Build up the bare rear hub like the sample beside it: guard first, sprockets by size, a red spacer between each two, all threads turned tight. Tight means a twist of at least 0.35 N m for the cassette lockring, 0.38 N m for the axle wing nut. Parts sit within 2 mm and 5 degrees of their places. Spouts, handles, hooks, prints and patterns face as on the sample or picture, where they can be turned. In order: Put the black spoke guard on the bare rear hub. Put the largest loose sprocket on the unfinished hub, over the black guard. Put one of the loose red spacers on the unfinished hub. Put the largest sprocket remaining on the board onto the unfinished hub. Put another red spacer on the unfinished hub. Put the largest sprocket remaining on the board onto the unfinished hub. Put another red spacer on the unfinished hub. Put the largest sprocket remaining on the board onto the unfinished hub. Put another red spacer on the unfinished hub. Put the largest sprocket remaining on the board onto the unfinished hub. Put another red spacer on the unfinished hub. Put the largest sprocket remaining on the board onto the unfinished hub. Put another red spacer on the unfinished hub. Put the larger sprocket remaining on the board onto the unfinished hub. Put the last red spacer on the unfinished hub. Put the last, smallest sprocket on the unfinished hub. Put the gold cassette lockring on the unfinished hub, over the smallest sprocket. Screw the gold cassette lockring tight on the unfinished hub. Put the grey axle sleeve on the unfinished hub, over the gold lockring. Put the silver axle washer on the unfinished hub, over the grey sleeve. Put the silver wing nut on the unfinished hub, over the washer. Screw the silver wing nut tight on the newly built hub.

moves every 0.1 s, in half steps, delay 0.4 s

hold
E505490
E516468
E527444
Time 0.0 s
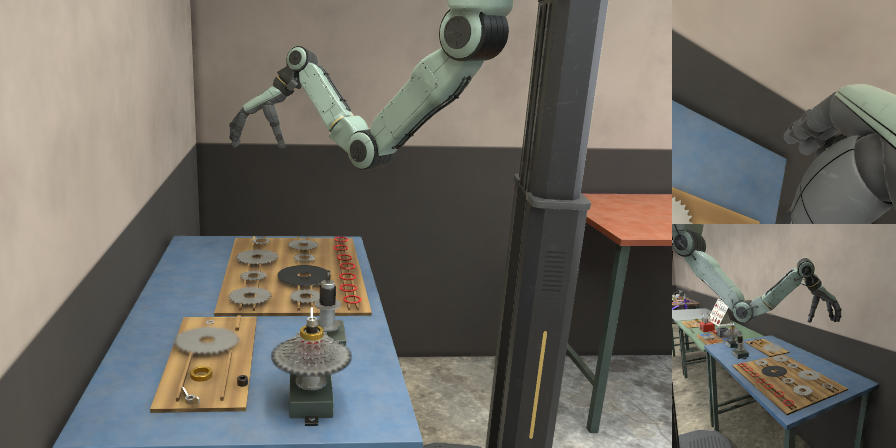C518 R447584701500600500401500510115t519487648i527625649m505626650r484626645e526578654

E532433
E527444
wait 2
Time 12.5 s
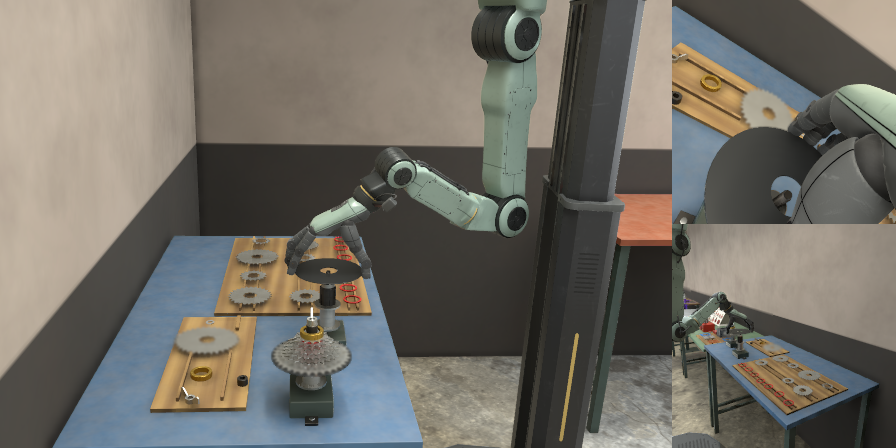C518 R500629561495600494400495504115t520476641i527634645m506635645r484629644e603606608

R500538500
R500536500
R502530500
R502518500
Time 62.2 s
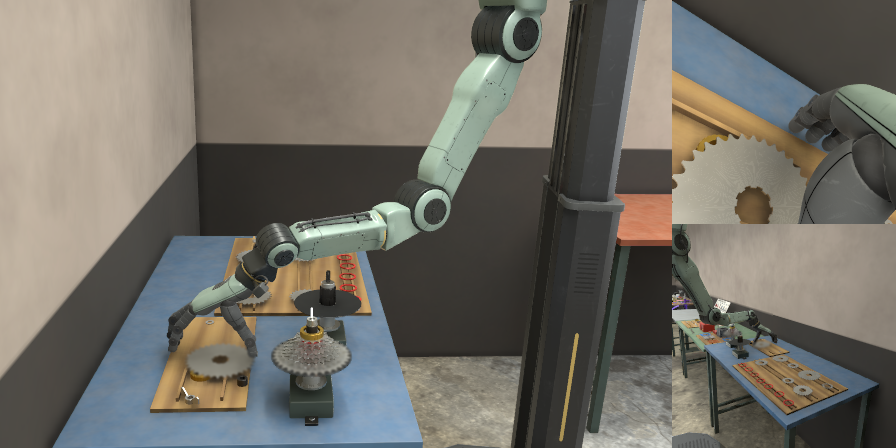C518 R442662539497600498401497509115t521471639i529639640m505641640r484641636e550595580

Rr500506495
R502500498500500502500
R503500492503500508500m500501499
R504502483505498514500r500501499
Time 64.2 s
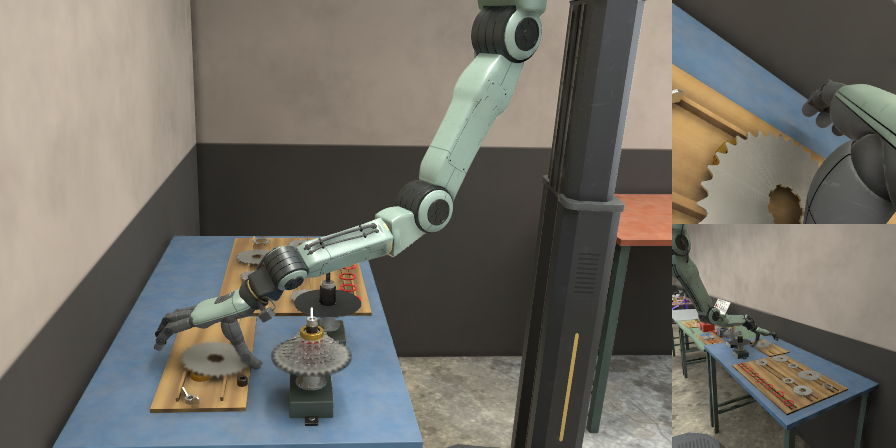C518 R439667535483599503402483507115t519456625i528655626m505656627r484656623e551595578

Ri502496505
Ri502496505m499495505
Ri500492506m499492505
Ri500491506m499492505
Ri499490506m500492505
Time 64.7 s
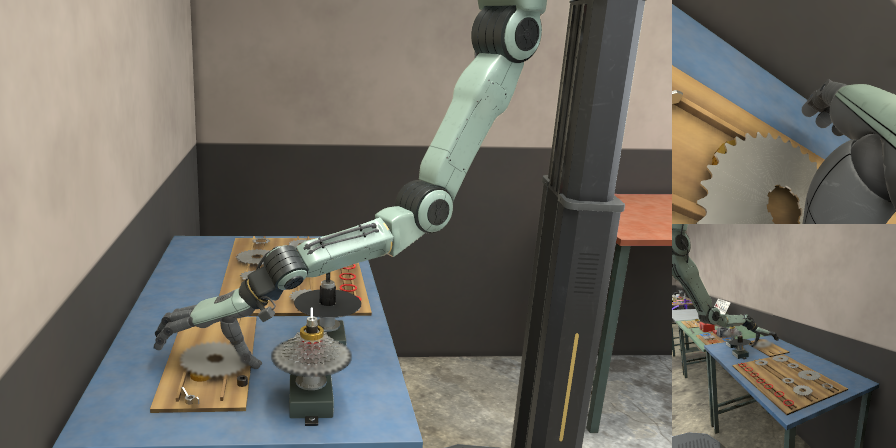C518 R439667535483599503402483507115t520456625i528654627m505656628r484656623e551595578

Ri499490505m500492505
Ri499490505m500492504
Ri500490504m500492504
Ri500491504m500491504
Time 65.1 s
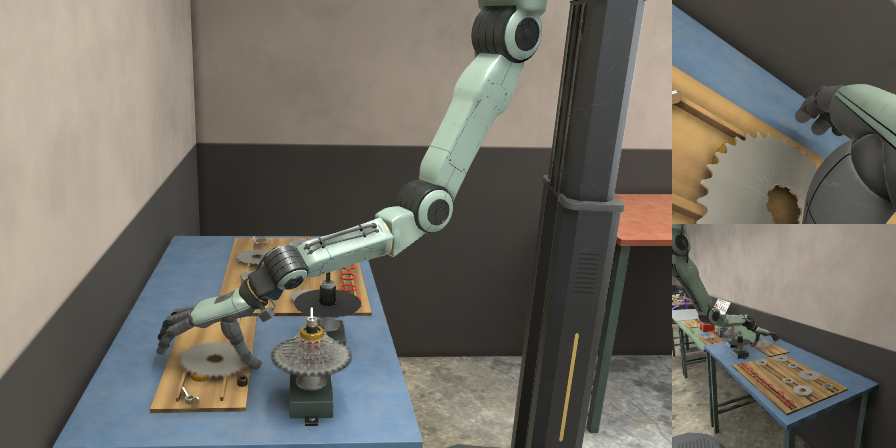C518 R439667535483599503402483507115t520456625i530644636m504646636r484656623e551595578

Ri500491504m500491504
Ri499492503m500491503
Rt499507505i499513494m501511494r500494505
R502500500i499525487m501519489r500496504
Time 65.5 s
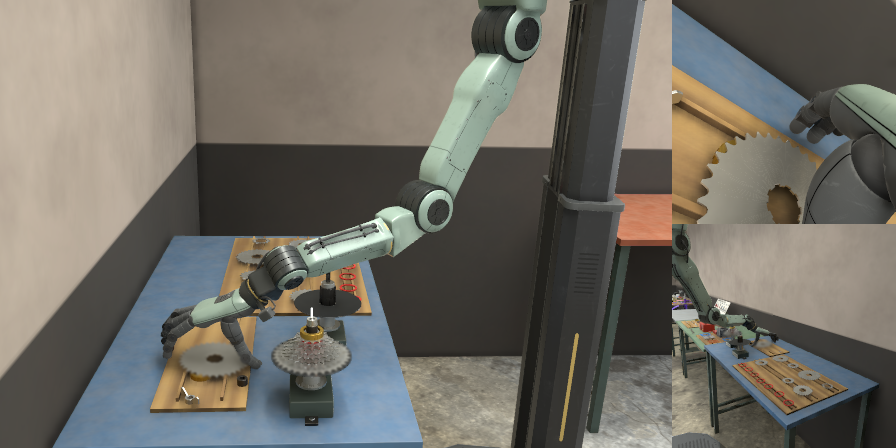C518 R439667535483599503402483507115t520456626i529632641m504636641r484656623e551595578

R506496499t499507505i499524487
R508494501t499505504m500512493
R510492501t499503502
R510492501499500494500
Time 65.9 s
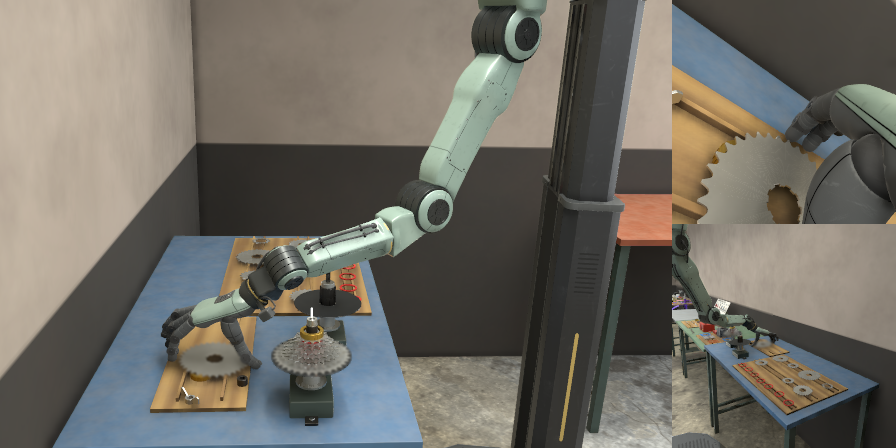C518 R439667535483599503402483507115t520457626i528627644m505630643r484655624e551595578

R510494501501498488500t500499499
R506494501501498486500t501498498
R508496499499498486500t501497498
R508494499499498486500
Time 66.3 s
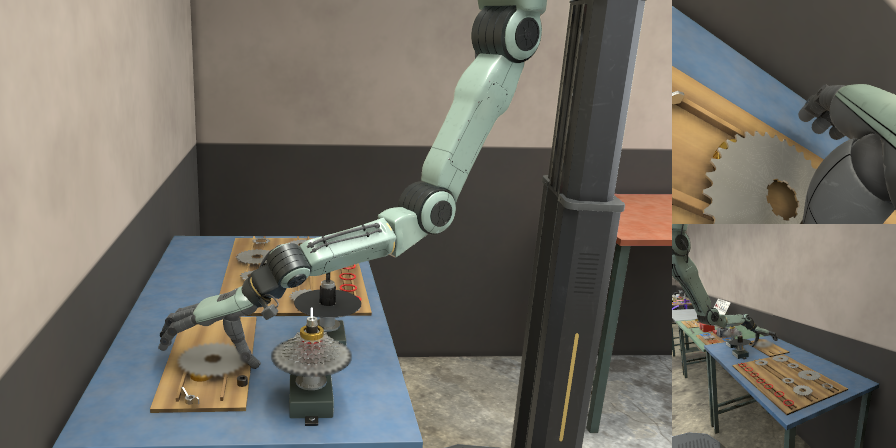C518 R441665535483598503402483507115t519464632i527651631m505651632r484652626e553596578

R508494501499498486500
R508494501499498486500
R508496501501498486500
R508496499501498486500
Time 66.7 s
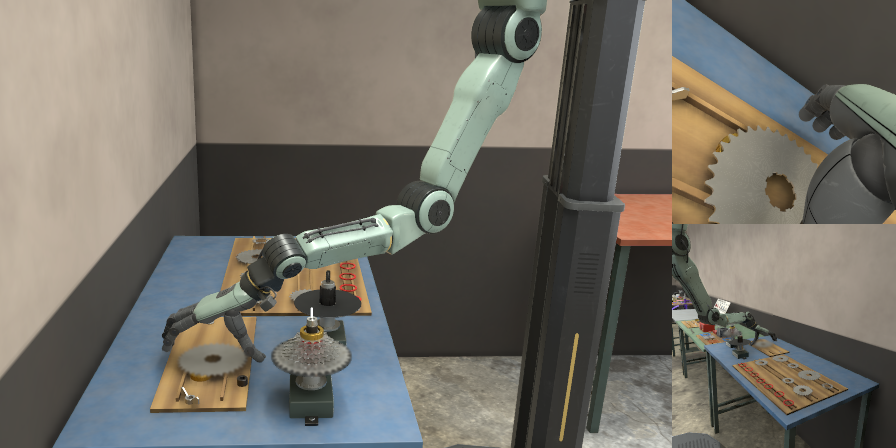C518 R443664535493600502400493506115t519462630i527651631m505651632r484652626e552595578

R508496499499498486500
R504496500
R500498500500500498500
R500498500
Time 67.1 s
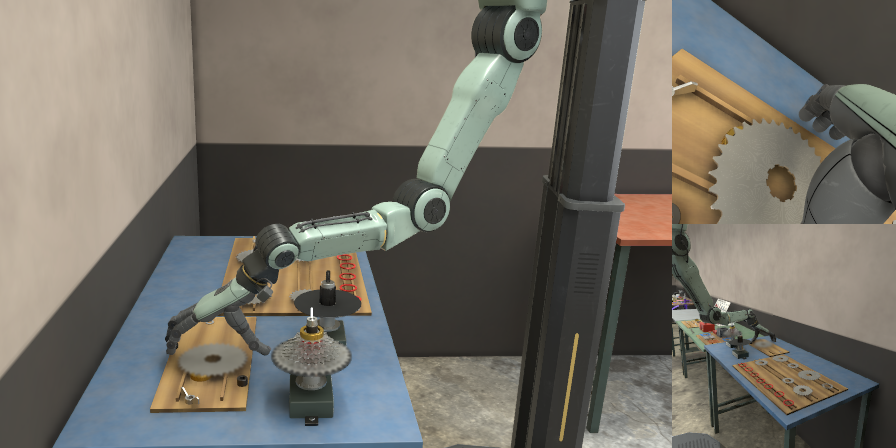C518 R446663535503600502400503504115t520461629i527651631m505651632r484652626e549594578

hold
Rt503498502
Rt504506507
Rt504513510
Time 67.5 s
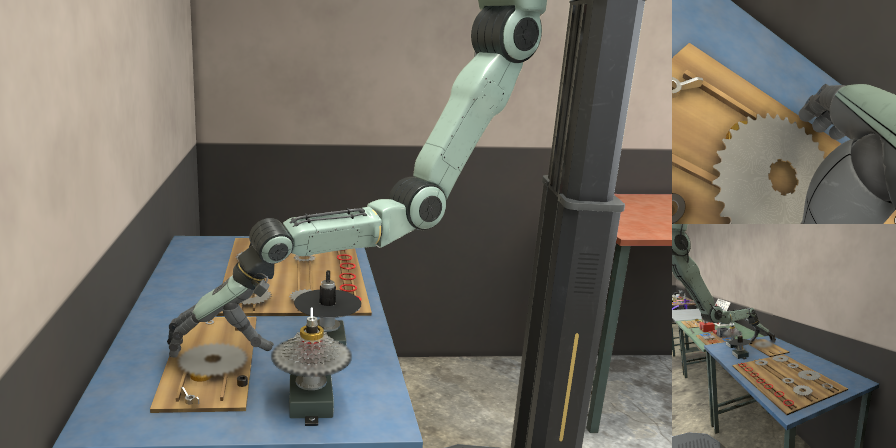C518 R447663535510600501401510503115t520461629i527651631m505651632r484652626e547593578

Rt504515511
Rt504513509
Rt504510506
Rt503508504
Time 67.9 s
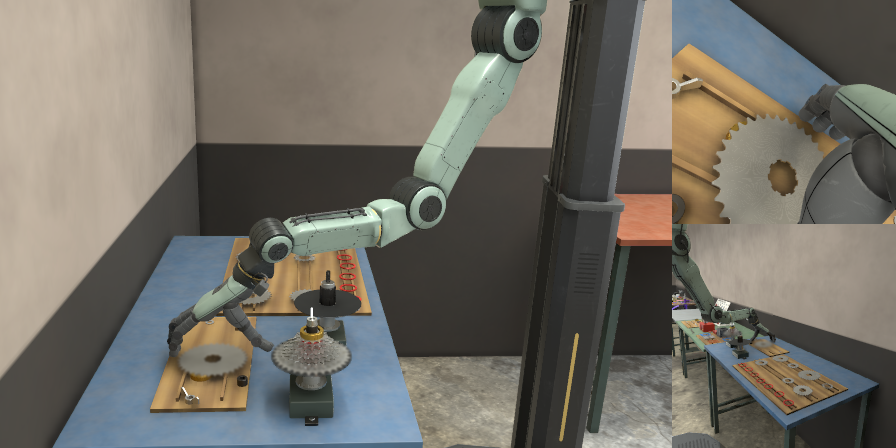C518 R447662535510600501401510503115t522461632i527651631m505651632r484652626e547593578

Rt501507503
Rt500505502
Rt498503502
Rt497501501
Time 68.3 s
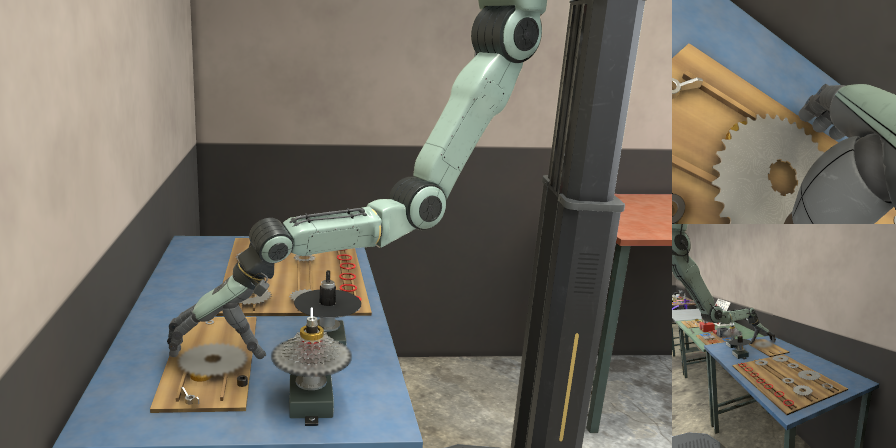C518 R447662535510600501401510503115t527478644i527651631m505651632r484652626e547593578

hold
hold
R494506501
R490512501
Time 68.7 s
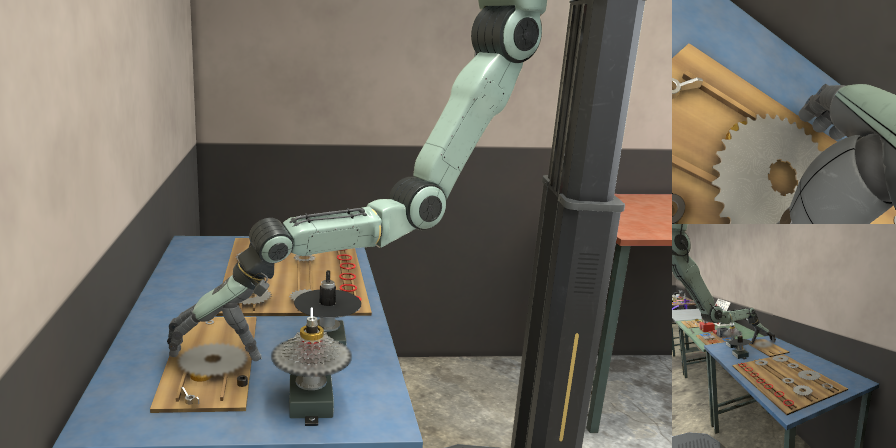C518 R447662535510600501401510503115t526486647i527651631m505651632r484652626e547593578

R492516501
R500518502
R504514500
R508508499
R510504499
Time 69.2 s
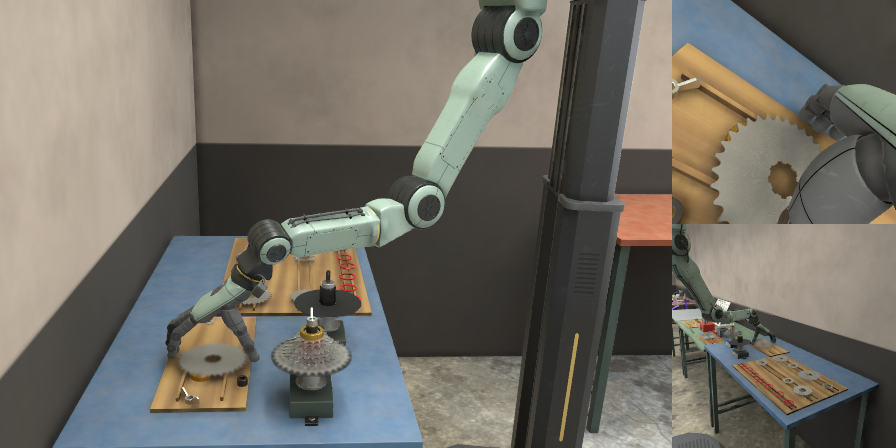C518 R446664535510600501401510503115t525486647i527651631m505651632r484652626e546592577

R512502501
R512502501
R512502499
hold
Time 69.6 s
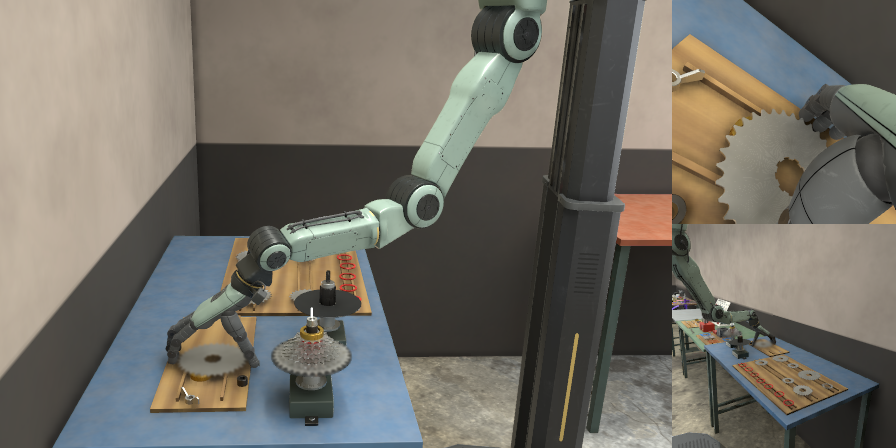C518 R447667535509600501400509503115t525486647i527651631m505652631r484652626e547592577

hold
hold
Rt498501500
Rt496504501
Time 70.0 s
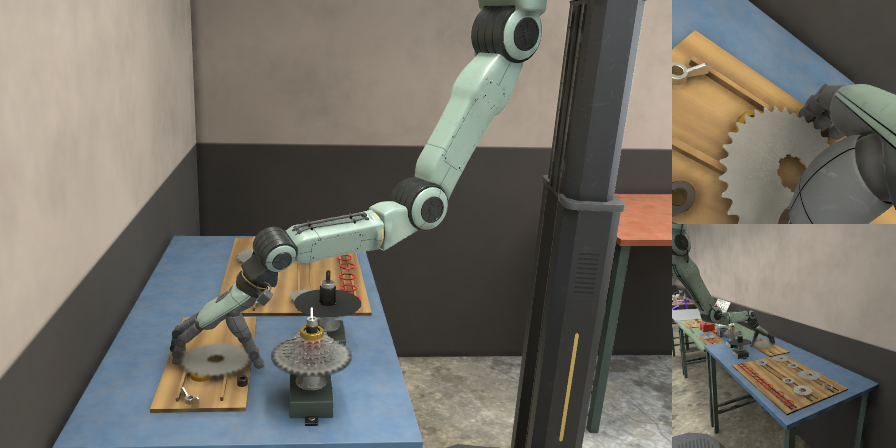C518 R449667535509600501400509503115t525486647i527651630m505653631r484652626e549593578

Rt496510502
hold
hold
Rt502502501
Rt502497499
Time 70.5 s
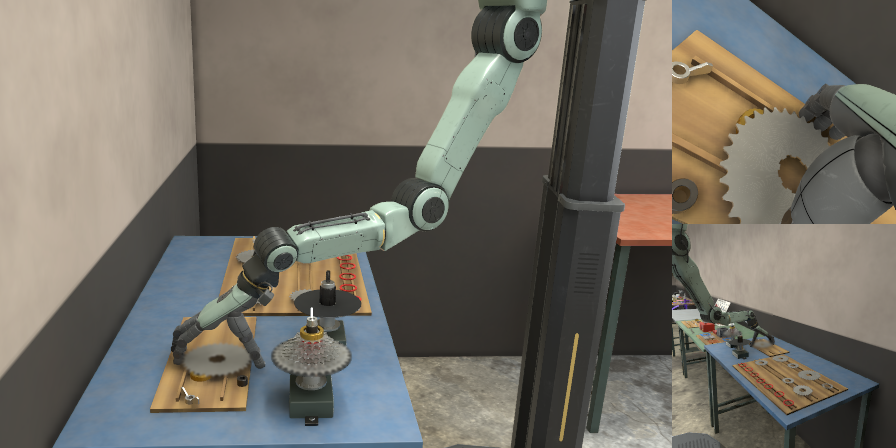C518 R449667534509600501400509503115t522488648i527651630m505653631r484652626e549593578

hold
Rt502497499
Rt502499500
Rt502502501
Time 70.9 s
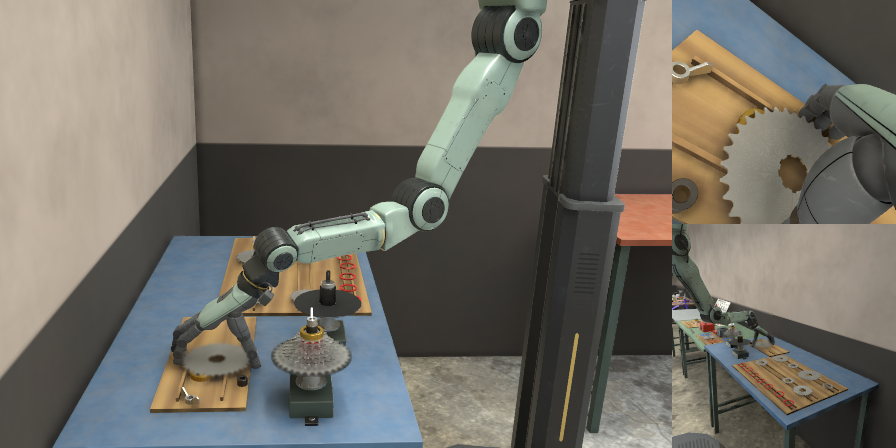C518 R449667534509600501400509503115t522495650i527651630m505653631r484652626e549594578

hold
Rt500503501
Rt498502500
hold
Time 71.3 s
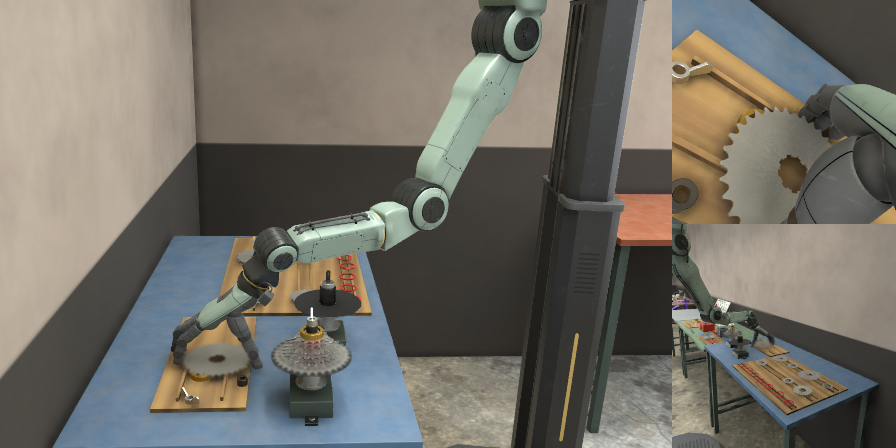C518 R449667534509600501400509503115t525492649i527651630m505653631r484652626e549594578

hold
Rt502500500
Rt502500500
hold
Rt502500500
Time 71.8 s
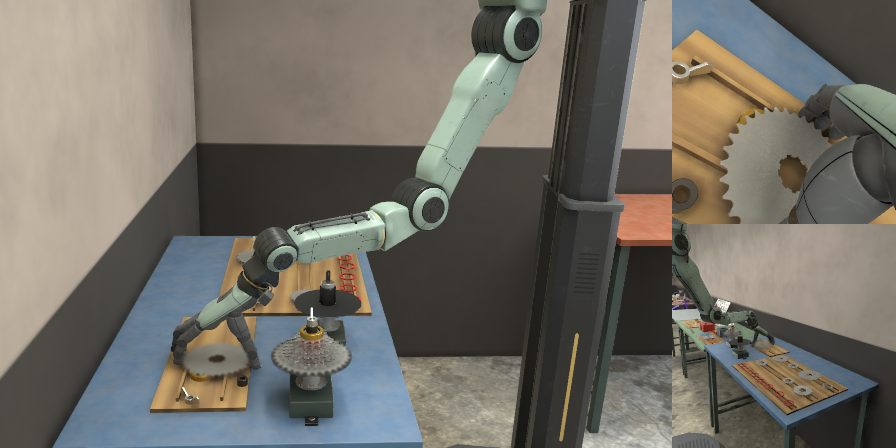C518 R449667534509600501400509503115t523495649i527651630m505653631r484652626e549594578

hold
Rt502500500
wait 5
Rt501489497
Rt500494499
Rt496498499
Rt491512503
Rt490516504
Rt497520504
